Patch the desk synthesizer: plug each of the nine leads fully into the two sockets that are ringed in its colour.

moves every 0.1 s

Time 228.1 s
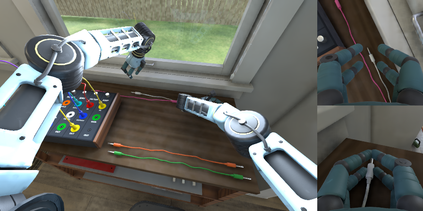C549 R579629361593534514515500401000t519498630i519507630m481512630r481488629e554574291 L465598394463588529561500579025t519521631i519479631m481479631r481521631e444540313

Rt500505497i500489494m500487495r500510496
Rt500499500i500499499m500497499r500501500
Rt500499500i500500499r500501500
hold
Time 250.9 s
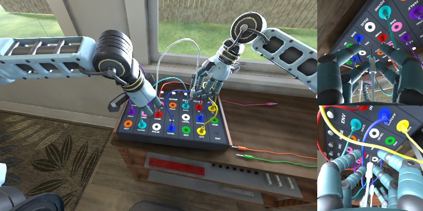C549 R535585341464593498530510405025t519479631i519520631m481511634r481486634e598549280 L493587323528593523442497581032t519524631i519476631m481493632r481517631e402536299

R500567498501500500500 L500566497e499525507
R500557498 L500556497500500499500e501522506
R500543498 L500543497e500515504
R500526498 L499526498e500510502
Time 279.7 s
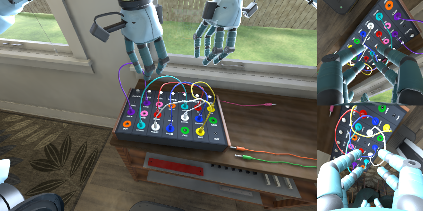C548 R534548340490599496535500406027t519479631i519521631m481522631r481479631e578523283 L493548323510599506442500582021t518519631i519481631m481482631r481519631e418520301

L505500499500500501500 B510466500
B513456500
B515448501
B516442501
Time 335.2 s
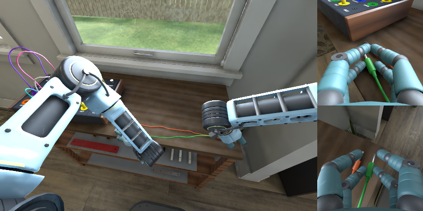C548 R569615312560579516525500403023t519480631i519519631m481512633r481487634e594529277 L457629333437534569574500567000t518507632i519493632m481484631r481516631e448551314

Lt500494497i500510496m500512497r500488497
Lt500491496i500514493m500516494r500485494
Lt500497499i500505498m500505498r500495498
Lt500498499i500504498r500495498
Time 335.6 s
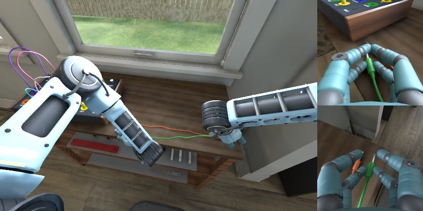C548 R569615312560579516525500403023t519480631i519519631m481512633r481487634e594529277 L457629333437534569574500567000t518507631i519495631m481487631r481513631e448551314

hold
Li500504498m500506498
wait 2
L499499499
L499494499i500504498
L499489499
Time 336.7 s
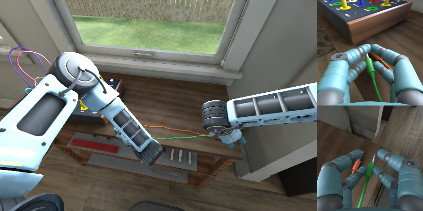C548 R569615312560579516525500403023t519480631i519519631m481512633r481487634e594529277 L457626333437534569574500567000t518507631i519494631m481486631r481513631e447549314

hold
Lt500514500i500487500m500508499r500494500
Lm500512499r500491500
Lt500511500i500486500m500511499r500490500
Lm500514498r500487498
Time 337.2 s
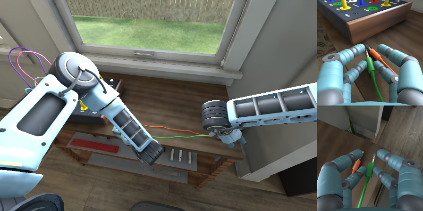C548 R569615312560579516525500403023t519480631i519519631m481512633r481487634e594529277 L457626333437534569574500567022t518520631i519482631m481487634r481513634e447549314

Lm500517494r500483495
Li500499501m500519492r500482492
hold
hold
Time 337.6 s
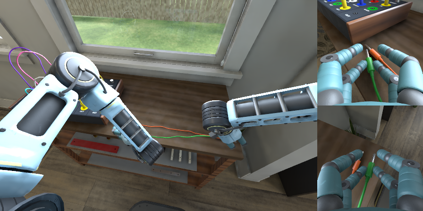C548 R569615312560579516525500403023t519480631i519519631m481512633r481487634e594529277 L457626333437534569574500567024t518520631i519480631m481487634r481512634e447549314

hold
R499498500500500501500 L499498499
R497489503499503504500 L500490499
R494478507499508508500 L501479499499499498500
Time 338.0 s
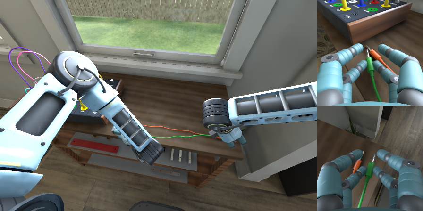C549 R568612313557581513522501402023t519480631i519519631m481512633r481487634e595528276 L457624333437535569574500567024t518520631i519480632m481487634r481512634e446547314

R491466511499512512500 L503466499497495493500
R487458515500515515500 L506457499494491488500t500499500m500502496r500497496
R482450519501518518500 L510453500490486481500m500500497r500498496
R477445521501520520500 L514452500487482475500m500500497r500499496
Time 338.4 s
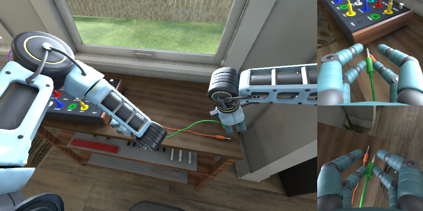C548 R564600317545589505506503400023t519480631i519519631m481512633r481487634e597526273 L459612332436549559566496575023t518520631i519480632m481485632r481512631e439538313

R470442523502520521500 L516453500485479471500m500505496r500495496
R464443523504519522500 L516452500484478469500m500510494r500492496e458470482
R457447523506516521500 L515452499483478468500m500514494r500490497e461474481
R452451522507514519500 L515452499484478467500e463481481
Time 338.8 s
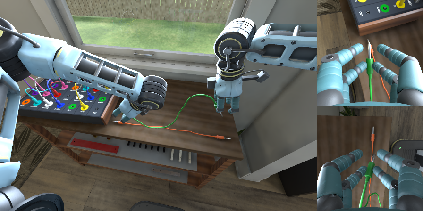C549 R551582325524597502484506401023t519480631i519519631m481512633r481487634e596523272 L465598332447578533544492590023t518519631i519480632m481487630r481512630e424529308

R446457520509512517500 L511451499486477467500m500506501r500496502e462491482
R441462519511510516500 L506450499489475467500m500509501r500492501e460496481
R438466518512508515500 L497449499494473468500m500509501r500491501e457498477
R437467518512507515500 L489449499499472469500m500511499r500487498
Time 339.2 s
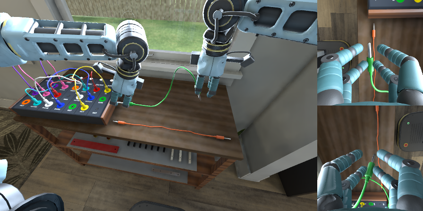C549 R532570332507599511471513405023t519480631i519519631m481512633r481487634e588519275 L467582331473596512514492599023t518519631i519480632m481489634r481513634e411526301

R437468517512507514500 L481449498505470471500m500513497r500484495
R437469518513507514500e466489508 L475450498509469473500m500514493r500485493
R438470517513507514500 L471451498512468475500
R439470517513507514500 L470452498513468476500
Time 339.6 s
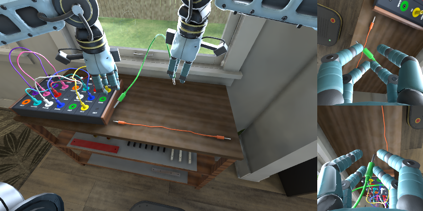C549 R512560338494597524461520410023t519480631i519519631m481512633r481487634e577515278 L460566331499599517476483596023t518519631i519480632m481494631r481506632e395528290

R443472516512506513500 L470454498514469477500m500496499r500503499
R448475514511506512500 L472457498513471479500
R459480512509505509500 L477465498511477483500m500497500
R469484509507503507500 L484474498508483488500r500502500
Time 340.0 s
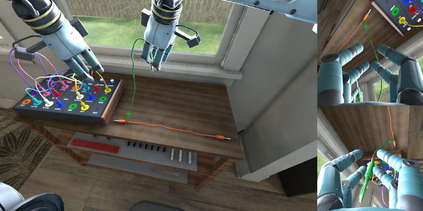C548 R495552344485592535453524415023t519480631i519519631m481512633r481487634e567514280 L451553331514593533444480580023t518519631i519480632m481491631r481509631e385533279

R482490505505502505500 L491485498504490493500
R492495502
L500497499
hold
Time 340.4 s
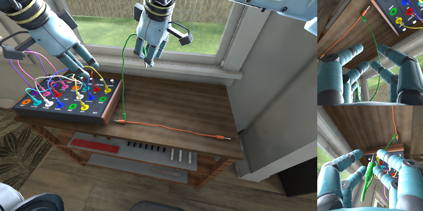C548 R492550345482591538451525417023t519480631i519519631m481512633r481487634e564513280 L450550331516592536438481576023t518519631i519480632m481491631r481510631e383535276

hold
hold
hold
hold
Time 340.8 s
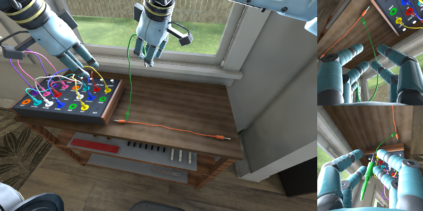C548 R492550345482591538451525417023t519480631i519519631m481512633r481487634e564513280 L450550331516592536438481576023t518519631i519480632m481491631r481510631e383535276

L502499498
hold
hold
hold
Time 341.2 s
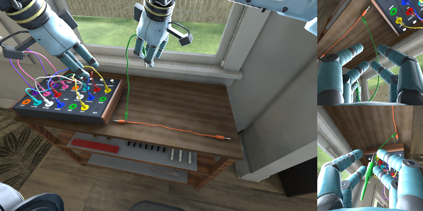C548 R492550345482591538451525417023t519480631i519519631m481512633r481487634e564513280 L450550331516592536438481576023t518519631i519480632m481491631r481510631e383535276

hold
hold
hold
hold
R511500501497498497500
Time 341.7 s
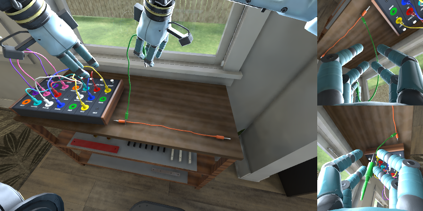C548 R492550345482591538451525417023t519480631i519519631m481512633r481487634e564513280 L450550331516592536438481576023t518519631i519480632m481491631r481510631e383535276

R523501504493495493500
R538503508489492489500
R549504510485489486500
R555505511483488484500
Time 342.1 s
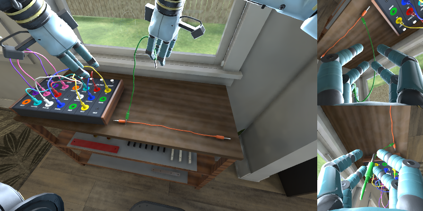C548 R502551347489595527460521411023t519480631i519519631m481512633r481487634e564516282 L450550331516592536438481576023t518519631i519480632m481491631r481510631e383535276

R557505511482488483500
R558507510483488483500
R558509509484489484500
R558514507486490486500
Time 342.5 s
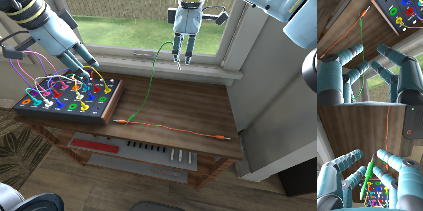C549 R520553351504600508475508404023t519480631i519519631m481512633r481487634e559520285 L450550331516592536438481576023t518519631i519480632m481491631r481510631e383535276

R558520505489492488500
R558527502492495491500
R557533500
R555537498498499496500
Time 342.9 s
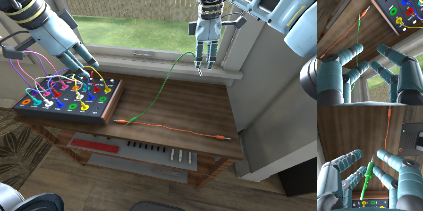C549 R539561352514599498482500402023t519480631i519519631m481512633r481487634e565524286 L450550331516592536438481576023t518519631i519480632m481491631r481510631e383535276

R553539497499499497500
R550540496499499496500
R548541495500498494500
R545543493500496491500e529509493
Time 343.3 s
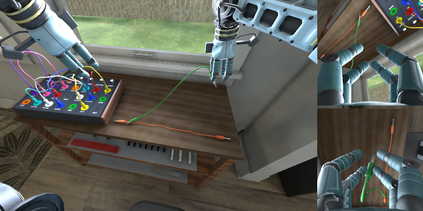C549 R555574352518598497484500401023t519480631i519519631m481512633r481487634e579527284 L450550331516592536438481576023t518519631i519480632m481491631r481510631e383535276

R542544492500495489500
R539545490499493486500
R537547489499492485500
R534548488499491483500
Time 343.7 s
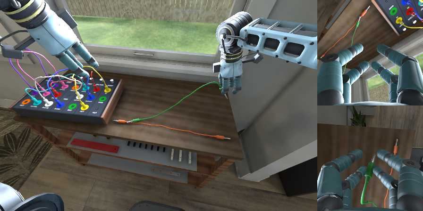C548 R569589349532595498491501400023t519480631i519519631m481512633r481487634e587530282 L450550331516592536438481576023t518519631i519480632m481491631r481510631e383535276

R533548488499491482500
R532548488499491481500
R531548488499491481500
R526542489499491483500
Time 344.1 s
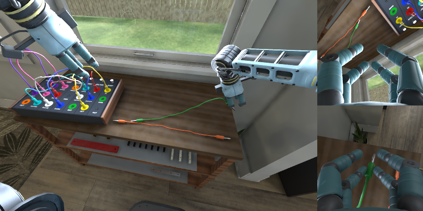C548 R580605346551586501501501400023t519480631i519519631m481512633r481487634e590534282 L450550331516592536438481576023t518519631i519480632m481491631r481510631e383535276

R521533491500493486500e505518503
R513520493
R507510496500498496500
hold
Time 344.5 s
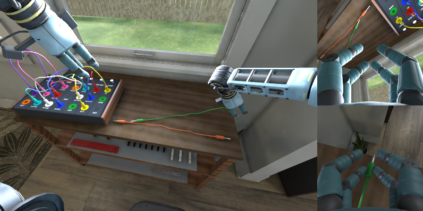C549 R585613344561579505507500400023t519480631i519519631m481512633r481487634e591539283 L450550331516592536438481576023t518519631i519480632m481491631r481510631e383535276

hold
hold
R509500500 L507500500499502505500t500499500i500502499m500491500r500508500
R519500501 L515501502498506510500
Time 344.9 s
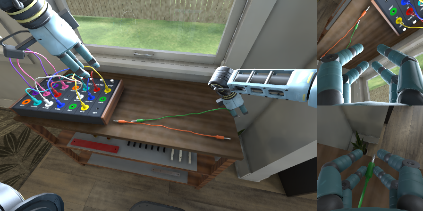C548 R587614344561579505508500400023t519480631i519519631m481512633r481487634e592539283 L451550331514593535439480577022t518519631i519481631m481487631r481513631e383534277

R534500503e517508491 L527507504496511519500
R544499504e521510488 L538516507494516527500i500501500r500504500e545463536
R544499503 L546531508492519532500
R536499502 L550545508491520535500
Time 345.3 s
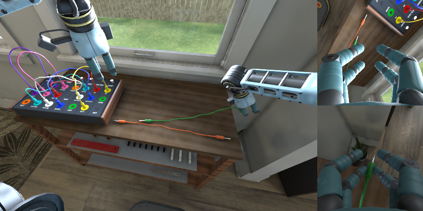C548 R599614345561579504507500400023t519480631i519519631m481512633r481487634e597541280 L462557334492596527461472588020t518518631i519482631m481482631r481518631e395524287

R522499501 L550559508491521536500
L550568508491522536500
L550573508491522536500e597499538
L550575508491522536500e605509530
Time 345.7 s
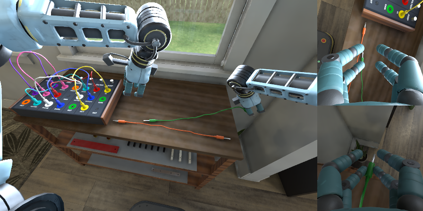C549 R603613346561579505508500400023t519480631i519519631m481512633r481487634e599542278 L477578337459588522495473596020t518518631i519482631m481482631r481518631e422520302

L549576507492522536500e608523522
L549576507492522535500
L547574507492522534500
L544569507492520531500
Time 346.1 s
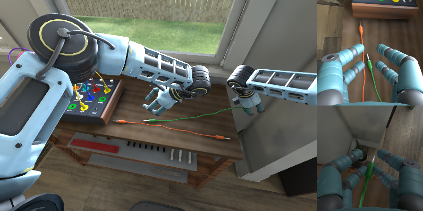C549 R603614345561579505508500400023t519480631i519519631m481512633r481487634e599542278 L492602340432568527526488596020t518518631i519482631m481482631r481518631e457530308

L536556505494517525500
R499499499 L526541502496513518500
L515524500498508510500
hold
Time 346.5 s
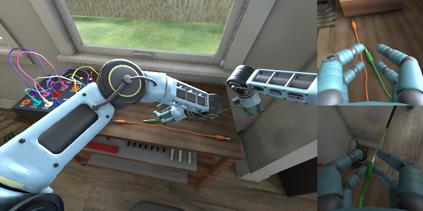C549 R603614346561579505508500400023t519480631i519519631m481512633r481487634e599542278 L501615341423555533540500592020t518518631i519482631m481482631r481518631e478548303

L501505500500502501500
hold
L499500500
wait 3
R497499499 L497499499
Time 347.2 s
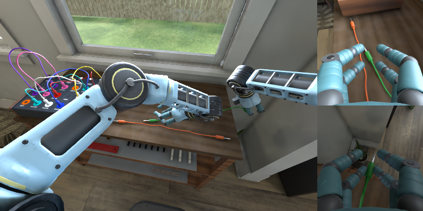C549 R603614346561579505508500400023t519480631i519519631m481512633r481487634e599542278 L501615341423555534541500591020t518518631i519482631m481482631r481518631e478548303

hold
L497499500
hold
hold
